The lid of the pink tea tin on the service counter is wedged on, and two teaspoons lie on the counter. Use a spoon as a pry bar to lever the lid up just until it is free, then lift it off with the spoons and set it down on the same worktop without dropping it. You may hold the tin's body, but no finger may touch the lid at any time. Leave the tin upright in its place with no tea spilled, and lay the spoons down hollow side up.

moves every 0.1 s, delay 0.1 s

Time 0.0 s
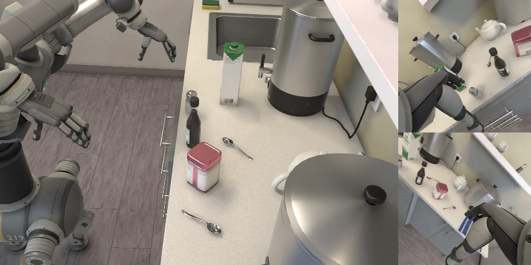C540 R440630394500600500600500504081t513490603i518589604m503590605r489590602l476588586e371643363 L474651515500600500400500496080t513510603i518411604m503410605r489410602l476412586e436627591

hold
R502504500 L502505500e508513499
R505513500500500501500e498505502 L504515500500500501500e522537496
R507523501500500502500e495510504 L505526500500500503500e532554493
R505526501500500502500e493516505 L504528500e533557491
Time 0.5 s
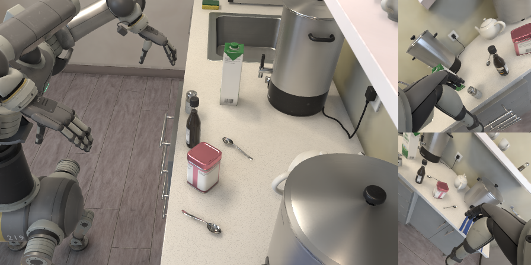C540 R442634394499600500600501504081t513490603i518589604m503590605r489590602l476588586e371644363 L475656515499600500400499496080t513510603i518411604m503410605r489410602l476412586e441634590

R499523500e493520505 L500523500e530549491
R495518499500500499500e495522505 L497516500500500499500e522532495
R494512499500500498500e498522505 L495510500500500498500e516515498
R494504500500500498500e500515503 L495501500500500498500e508502499
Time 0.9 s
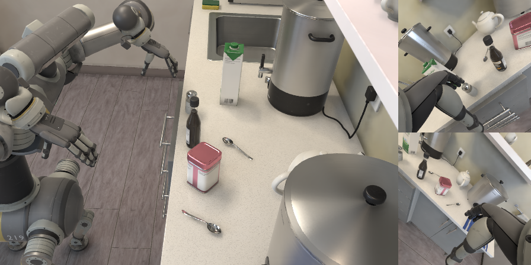C540 R442644394499600500600501504081t513490603i518589604m503590605r489590602l476588586e368654366 L475666515499600499400499496080t513510603i518411604m503410605r489410602l476412586e454656587

R496498500
L497496499500500499500
hold
hold
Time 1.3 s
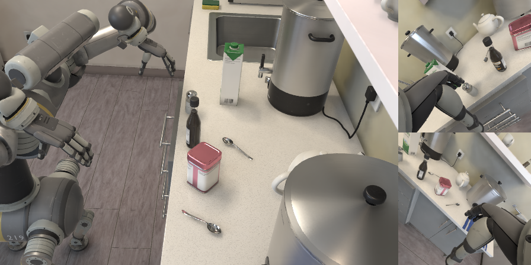C540 R440643394501600500600499504081t513490603i518589604m503590605r489590602l476588586e368656366 L474664515501600500400501496080t513510603i518411604m503410605r489410602l476412586e455655587

R502502500
hold
R500500501502501500500
R502501504504502500500
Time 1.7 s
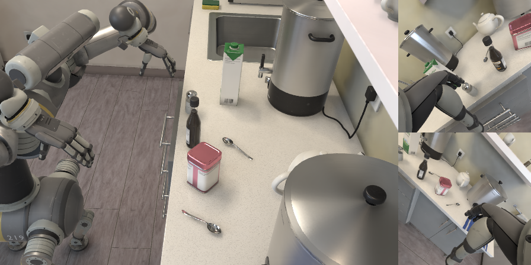C540 R440644394500600501600500504081t513490603i518589604m503590605r489590602l476588586e368656366 L474665515500600500400500496080t513510603i518411604m503410605r489410602l476412586e455655587

R503502506506502500500
R504501508508503500500
R505501510510504500500
R506501513512505501500
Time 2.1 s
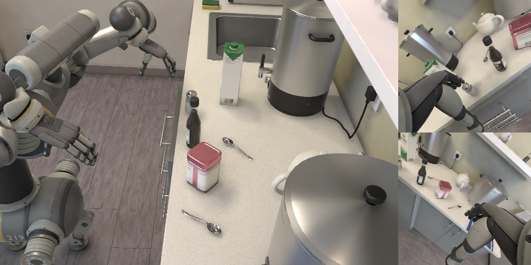C540 R442644398500599512600500499081t513490603i518589604m503590605r489590602l476588586e369656366 L474665515500600500400500496080t513510603i518411604m503410605r489410602l476412586e455655587

R506501515514506501500
R506501516516506502500
R507500517518507502500
R508499519521509503500
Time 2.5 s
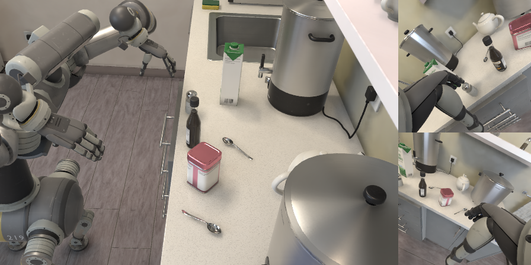C540 R445644406500594535599503490081t513490603i518589604m503590605r489590602l476588586e370656366 L474665515500600500400500496080t513510603i518411604m503410605r489410602l476412586e455655587

R508498521523510505500
R507496521525510507500
R508495522527511508500
R508494522528512510500
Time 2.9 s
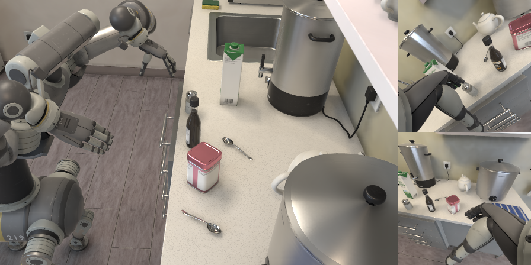C540 R448643414500578562597516480081t513490603i518589604m503590605r489590602l476588586e370656366 L474665515500600500400500496080t513510603i518411604m503410605r489410602l476412586e455655587

R508492521530513512500e502503499
R509491520532513514500e503503499
R510489519533513517500e503502499
R510488518534514520500e503501499
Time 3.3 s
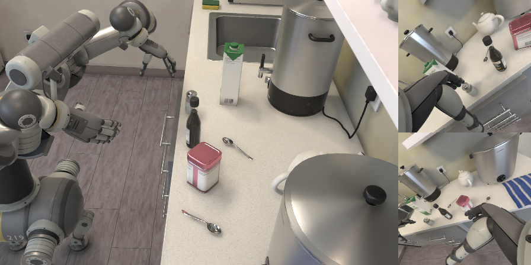C540 R452637425504537593585548477081t513490603i518589604m503590605r489590602l476588586e371657366 L474665515500600500400500496080t513510603i518411604m503410605r489410602l476412586e455655587

R511488516536514522500e502502499
R512487513537514524500e501502499
R513487509537513527500e502500500
R514489507538512530500e502503499
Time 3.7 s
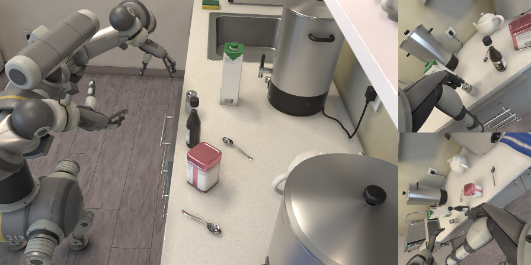C540 R458630431519488597558581498081t513490603i518589604m503590605r489590602l476588586e372658365 L474665515500600500400500496080t513510603i518411604m503410605r489410602l476412586e455655587

R515490504539512532500e502503499
R516491501540511534500e502502499
R517493498540510536500e501502499
R519497497540509538500e502502499
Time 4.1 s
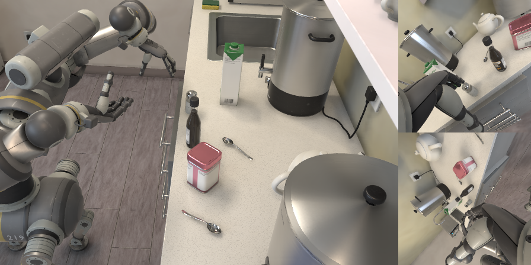C540 R464625432545455577523589539081t513490603i518589604m503590605r489590602l476588586e373658365 L474665515500600500400500496080t513510603i518411604m503410605r489410602l476412586e455655587

R519500495540508539500e502502499
R518502493541507540500e502502499
R518505492541506540500e502502499
R518509492542504540500e502502500
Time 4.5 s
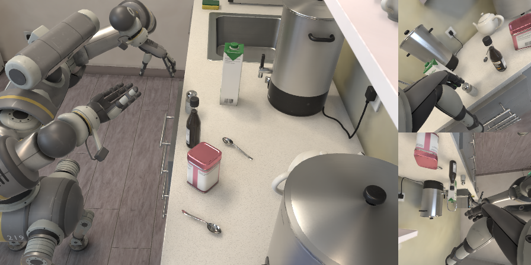C540 R474625428580456541486553584081t513490603i518589604m503590605r489590602l476588586e374659364 L474665515500600500400500496080t513510603i518411604m503410605r489410602l476412586e455655587

R518512492542504540500e502502500
R517514491542503539500e501503499
R515515491542503538500e502502499
R514517492542502538500e502502499
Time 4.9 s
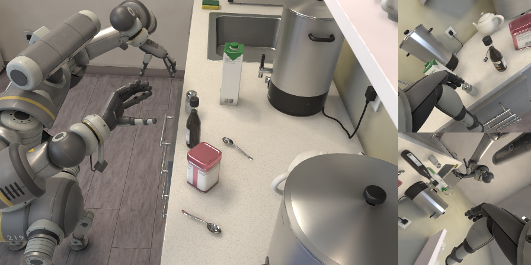C540 R483633423598496517482473595081t513490603i518589604m503590605r489590602l476588586e375660364 L474665515500600500400500496080t513510603i518411604m503410605r489410602l476412586e455655587

R514519493542502537500e502502499
R513520493541503535500e502501500
R511519493540503533500e501502499
R510521493540503532500
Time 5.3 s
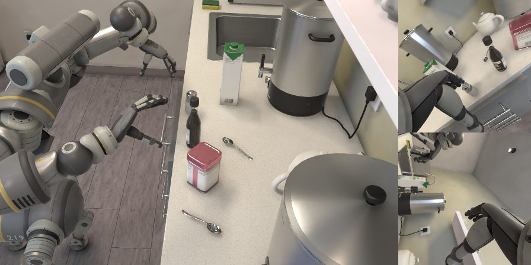C540 R488642420591535524514421560081t513490603i518589604m503590605r489590602l476588586e376661364 L474665515500600500400500496080t513510603i518411604m503410605r489410602l476412586e455655587

R509521494539504531500
R508521494538505529500
R507521494536506527500e502502500
R507521494534506525500e502500500
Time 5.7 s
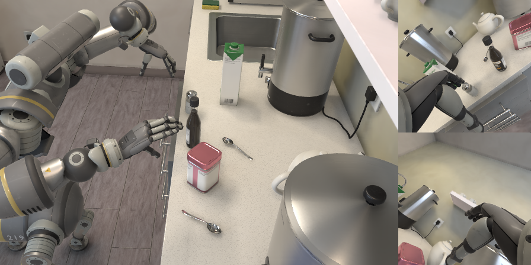C540 R491652418574551544553416509081t513490603i518589604m503590605r489590602l476588586e377662364 L474665515500600500400500496080t513510603i518411604m503410605r489410602l476412586e455655587

R506521494532506523500e501501500
R505520494531507521500e502501500
R504520494529507520500e501501500
R503519495526507519500
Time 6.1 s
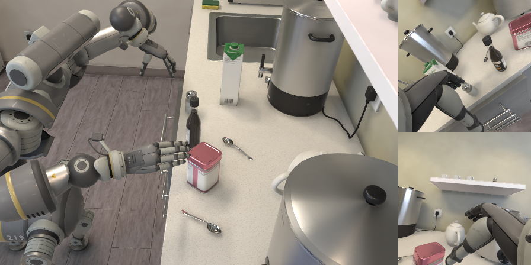C540 R493660416564549559574438472081t513490603i518589604m503590605r489590602l476588586e377662364 L474665515500600500400500496080t513510603i518411604m503410605r489410602l476412586e455655587

R502518496524507517500
R502517496521507515500
R501515496519507513500
R501514497516506512500
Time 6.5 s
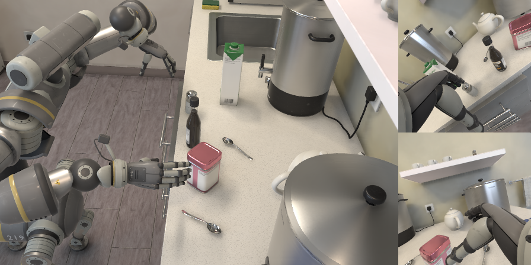C540 R493667414559542569581471448081t513490603i518589604m503590605r489590602l476588586e377663364 L474665515500600500400500496080t513510603i518411604m503410605r489410602l476412586e455655587

R500512497514505510500
R500510497511505508500
R500508498509504506500
R500506499506503505500
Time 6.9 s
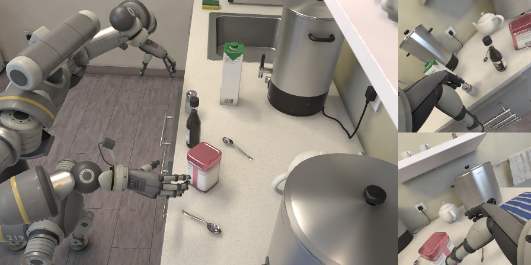C540 R494672413560536572578493438081t513490603i518589604m503590605r489590602l476588586e378664363 L474665515500600500400500496080t513510603i518411604m503410605r489410602l476412586e455655587

R500504500504502503500
hold
R500500500
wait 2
R501502501 L509500499500498501500t500499501i500502501m500502500r500502500l500501501e497493501
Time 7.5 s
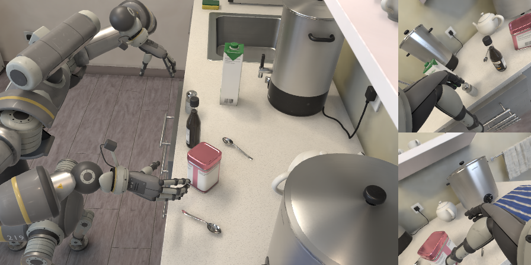C540 R494673413560534572577500436081t513490603i518589604m503590605r489590602l476588586e378664363 L474665515500600500400500496080t513510603i518411604m503410605r489410602l476412586e455655587

R502505503 L519500498500496502500t500495501i500505501m500505500r500505500l500504502e496487501
R502507505 L529500497499494503500t500492501i500508501m500508500r500508500l500506503e496484499
R503508506 L537501495499493504500t500490501i500509500m500510500r500510500l500507503e498482495
R503509506 L544499495499492504500t500490500i500509500m500511500r500510500l500505503e502483488
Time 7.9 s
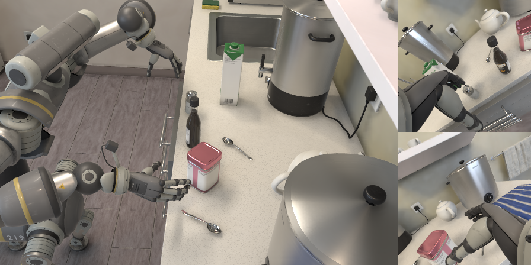C540 R494675414560534572577499436081t513490603i518589604m503590605r489590602l476588586e379665363 L481665514497600499401497490076t513505604i518417606m503416605r490415602l477416588e454651586

R503511506500500501500 L548499494498491504500t500490500i500510500m500511500r500511500l500506503e508491481
R504513508 L551501492498490504500t500489500i500510500m500511500r500511500l500507502e513497474
R505513509 L550504490498489504500t500489500i500510500m500510500r500510500l500509501
R505514509 L547507484499489504500t500490500i500504500m500502500r500505500l500508500
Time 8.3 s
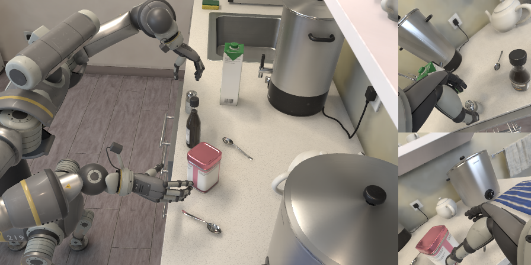C540 R496680418560535572577500436081t513490603i518589604m503590605r489590602l476588586e384667363 L504665511490599496404489476047t513491605i518431605m503431605r490431602l477426592e458646575

R505514510 L544511479499490504500t500501500m500501500r500501500l500501500
R505513509 L541515474498490504500t500501500i500502500m500502500r500502500l500501500
R505511509 L537518471498490504500t500494499i500504500m500502500l500503500
R505509508 L533522469498490504500t501480496i500511498m500505499l500504500
